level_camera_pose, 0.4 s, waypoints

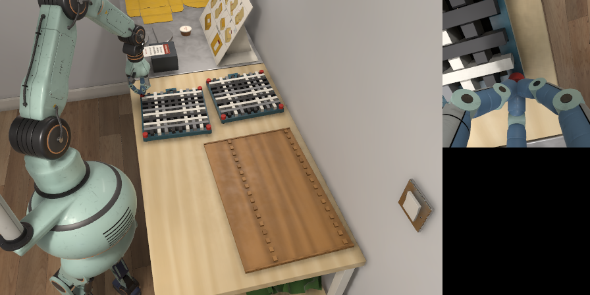R -317 1024 1303, 0 100 0, -82 0 57, 0, tips 0 -6 147, 7 4 147, -7 4 147. Base. Camera 1073, 0 72 69, 100 0 0
R421756576500600500418500557000t500500500i500500500m500500500 B500500500

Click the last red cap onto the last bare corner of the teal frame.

R421760576500600499418500557028t500527481i468481471m532481471
